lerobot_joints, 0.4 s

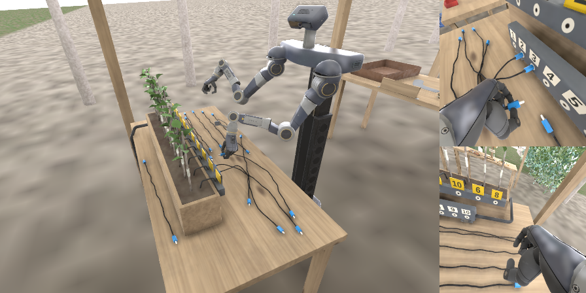R joints 32 51 42 86 7 -110 -38, 427 -534 222, 11 28 -95, 94 -34 1, 16, tips 17 25 107, 17 69 108, 6 43 74, -10 40 66, -21 39 60. L joints -23 37 -15 63 -19 -94 127, 565 15 51, 34 -30 -89, -10 -95 28, 3, tips 18 -34 106, 19 -59 108, 7 -45 63, -10 -43 55, -22 -42 51. Torso joints 687. Base. Camera 990 1062 854, -30 -78 -55, -92 39 -5
{"right_j1.pos": 32.2, "right_j2.pos": 50.5, "right_j3.pos": 42.1, "right_j4.pos": 85.6, "right_j5.pos": 6.7, "right_j6.pos": -110.3, "right_j7.pos": -37.9, "right_grip.pos": 16, "right_thumb_x.pos": 16.7, "right_thumb_y.pos": 25.3, "right_thumb_z.pos": 106.7, "right_index_x.pos": 17.2, "right_index_y.pos": 68.6, "right_index_z.pos": 108.1, "right_middle_x.pos": 6.2, "right_middle_y.pos": 43.2, "right_middle_z.pos": 74.1, "right_ring_x.pos": -9.6, "right_ring_y.pos": 40.1, "right_ring_z.pos": 65.7, "right_little_x.pos": -21.0, "right_little_y.pos": 38.9, "right_little_z.pos": 59.7, "left_j1.pos": -23.4, "left_j2.pos": 37.1, "left_j3.pos": -14.9, "left_j4.pos": 63.2, "left_j5.pos": -18.8, "left_j6.pos": -94.2, "left_j7.pos": 127.3, "left_grip.pos": 3, "left_thumb_x.pos": 18.0, "left_thumb_y.pos": -33.8, "left_thumb_z.pos": 105.7, "left_index_x.pos": 18.9, "left_index_y.pos": -59.0, "left_index_z.pos": 107.9, "left_middle_x.pos": 6.6, "left_middle_y.pos": -44.6, "left_middle_z.pos": 62.9, "left_ring_x.pos": -9.9, "left_ring_y.pos": -43.0, "left_ring_z.pos": 55.5, "left_little_x.pos": -21.7, "left_little_y.pos": -41.6, "left_little_z.pos": 50.6, "t1.pos": 687.2, "forward.pos": 0.0, "left.pos": 0.0, "turn_left.pos": 0.0}

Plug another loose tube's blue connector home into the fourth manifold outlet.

{"right_j1.pos": 32.2, "right_j2.pos": 50.5, "right_j3.pos": 42.1, "right_j4.pos": 85.7, "right_j5.pos": 6.7, "right_j6.pos": -110.4, "right_j7.pos": -37.9, "right_grip.pos": 17, "right_thumb_x.pos": 16.8, "right_thumb_y.pos": 24.8, "right_thumb_z.pos": 107.3, "right_index_x.pos": 17.1, "right_index_y.pos": 68.6, "right_index_z.pos": 108.1, "right_middle_x.pos": 6.2, "right_middle_y.pos": 43.4, "right_middle_z.pos": 73.7, "right_ring_x.pos": -9.6, "right_ring_y.pos": 40.2, "right_ring_z.pos": 65.8, "right_little_x.pos": -20.8, "right_little_y.pos": 38.8, "right_little_z.pos": 59.7, "left_j1.pos": -23.0, "left_j2.pos": 45.4, "left_j3.pos": -12.2, "left_j4.pos": 48.1, "left_j5.pos": -18.1, "left_j6.pos": -89.3, "left_j7.pos": 131.4, "left_grip.pos": 0, "left_thumb_x.pos": 18.6, "left_thumb_y.pos": -40.9, "left_thumb_z.pos": 102.1, "left_index_x.pos": 19.9, "left_index_y.pos": -51.0, "left_index_z.pos": 104.4, "left_middle_x.pos": 6.6, "left_middle_y.pos": -44.6, "left_middle_z.pos": 62.8, "left_ring_x.pos": -10.0, "left_ring_y.pos": -42.9, "left_ring_z.pos": 55.5, "left_little_x.pos": -21.2, "left_little_y.pos": -41.2, "left_little_z.pos": 51.0, "t1.pos": 687.2, "forward.pos": 0.2, "left.pos": 0.0, "turn_left.pos": 0.0}
